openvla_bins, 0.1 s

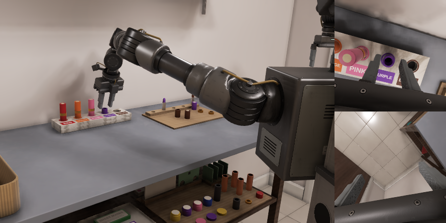R 678 -204 1479, -5 96 29, -98 1 -18, 110. L -256 -29 1418, -25 84 48, 73 -16 66, 38. Base. Camera 460, 5 -96 -29

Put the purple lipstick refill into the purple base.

128 128 128 128 128 128 255 143 119 133 128 130 129 73 128 128 128
